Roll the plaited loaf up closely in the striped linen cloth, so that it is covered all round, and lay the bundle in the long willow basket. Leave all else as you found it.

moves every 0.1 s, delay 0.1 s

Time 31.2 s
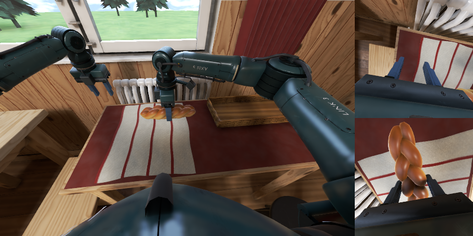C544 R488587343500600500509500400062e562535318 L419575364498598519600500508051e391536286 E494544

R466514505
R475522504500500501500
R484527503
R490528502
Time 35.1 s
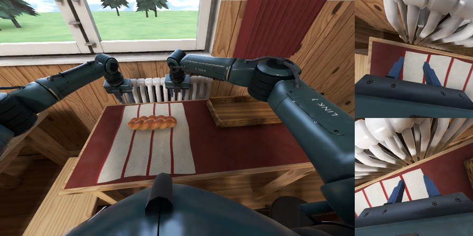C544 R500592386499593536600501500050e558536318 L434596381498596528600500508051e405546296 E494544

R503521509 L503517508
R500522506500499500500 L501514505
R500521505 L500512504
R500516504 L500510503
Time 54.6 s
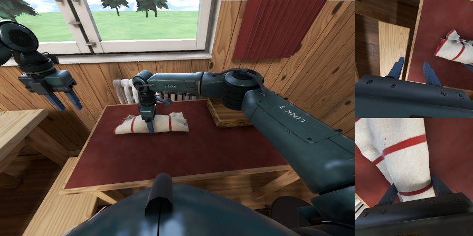C544 R471605344500600499500499400081e540541317 L405570333499600500600500508050e376537267 E494544

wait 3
R500496500
R500490500
R501480501
R504472501
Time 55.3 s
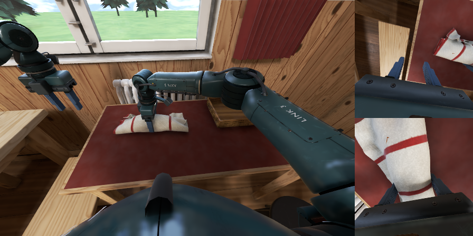C544 R471604344500600499500499400079e540540317 L405570333500600500600500508050e376537267 E494544

R512467502
R520465503
R531470505
R541480507500499500500
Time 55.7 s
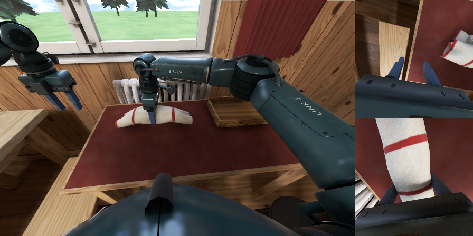C544 R476590345500600499500499400079e546533317 L405570333500600500600500508050e376537267 E494544

R549489508
R552496508500499500500
R554499508500499500500
R554499508500498500500
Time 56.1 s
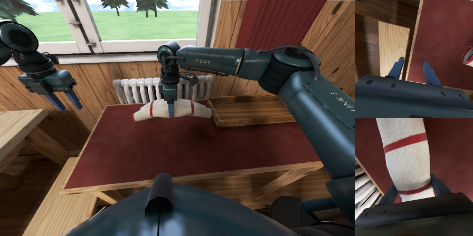C544 R497585349500600500501500400079e565530317 L405570333500600500600500508050e376537267 E494544

R555499508
R554499508e540499487
R553500508500499499500e537499485
R553500508e536501483
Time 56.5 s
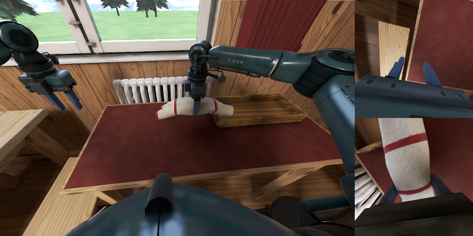C544 R521585353499600500503500400079e585531313 L405570333500600500600500508050e376537267 E494544

R554500508499499500500e533503483
R555499508499499500500e530501482
R555499508500499500500
R553499507500498500500
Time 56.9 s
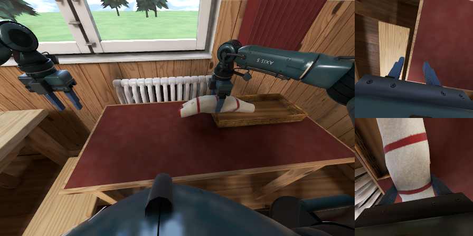C544 R545585357500600500505500400079e600531305 L405570333500600500600500508050e376537267 E494544

R553499507
R554500508500499499500
R553500508
R553500508500499500500
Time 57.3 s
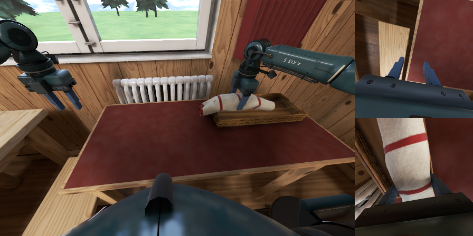C544 R568584361499600500507500400079e610533298 L405570333500600500600500508050e376537267 E494544

R552500507
R550502507500499499500
R543505506
R533507505
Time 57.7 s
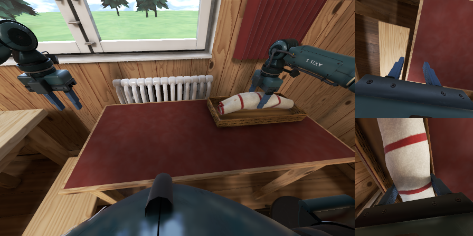C544 R591585364499600500508500400079e615534293 L405570333500600500600500508050e376537267 E494544

R522506504
R512504502
R505502501
hold
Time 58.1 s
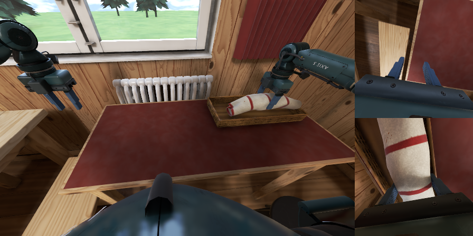C544 R602588366500600500509500400079e616536292 L405570333499600500600501508050e376537267 E494544

hold
hold
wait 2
R499500500
R498503500e500497499
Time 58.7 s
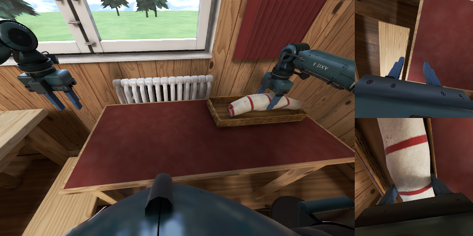C544 R602588366500600500508500400079e616536292 L405570333499600500600501508050e376537267 E494544

R497507500
R495513500
R494518501500499501500
R495518505
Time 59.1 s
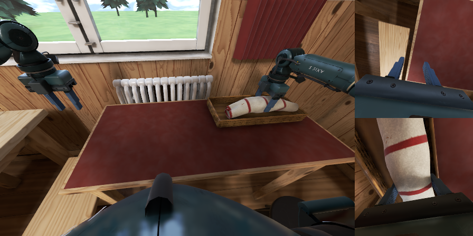C544 R601593366500600500509500400079e615536292 L405570333499600500600501508050e376537267 E494544

R496515508
R497512511
R499509512
R499508511
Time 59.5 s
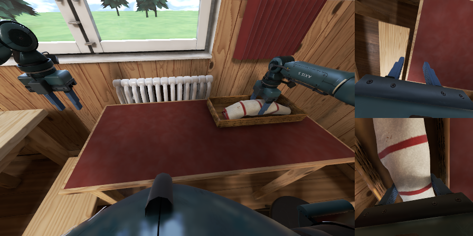C544 R599600370499600500509500400079e613539296 L405570333499600500600501508050e376537267 E494544

R499507508
R500505504
R500503501
R500501500
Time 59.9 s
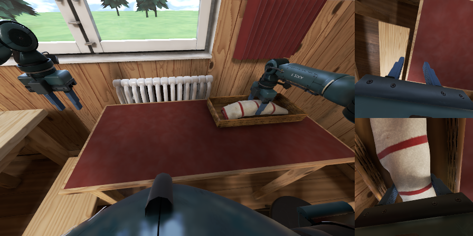C544 R599603373499600500509500400079e609541299 L405570333499600500600501508050e376537267 E494544

R500501500500500499500
hold
hold
hold
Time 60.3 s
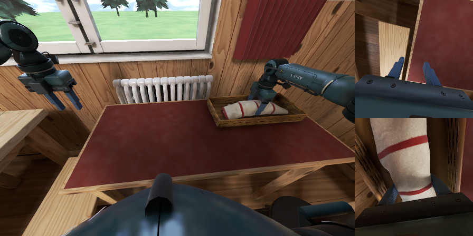C544 R599603373500600500509500400079e609541299 L405570333499600500600500508050e376537267 E494544

R500501500500500500522
hold
hold
hold
hold
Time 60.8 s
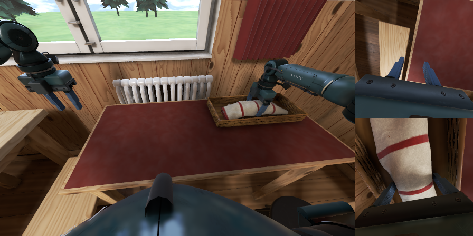C544 R599603373500600500509500400101e609541299 L405570333499600500600500508050e376537267 E494544

hold
R500499500
R500498500
R500496500
R500489500
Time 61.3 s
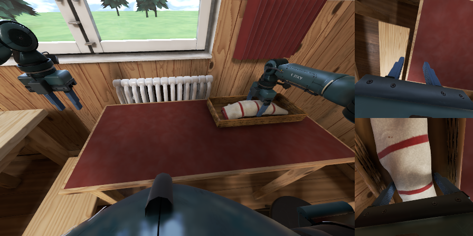C544 R599603373500600500509500400101e609541299 L405570333499600500600500508050e376537267 E494544

R500482500
R500473500
R500466499
R500464494
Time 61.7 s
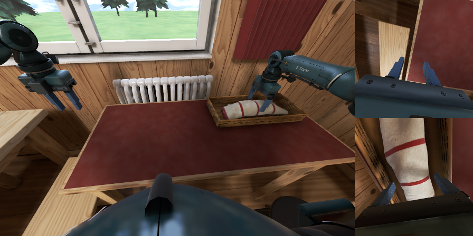C544 R599593373500600500509500400101e609538299 L405570333499600500600501508050e376537267 E494544

R501466486
R503470476500500501500
R504474467
R504477459
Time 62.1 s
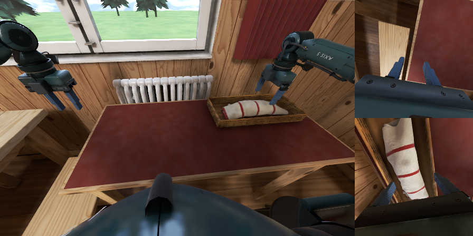C544 R600579365500600501509501400101e614533293 L405570333500600500600500508050e376537267 E494544

R504480456
R504483459
R503486464
R502490475
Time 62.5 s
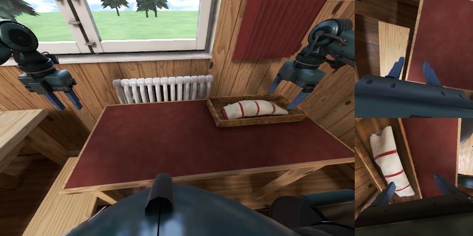C544 R602570347500600501509501400101e625533279 L405570333500600500600500508050e376537267 E494544

R501493485
R501497493
hold
hold
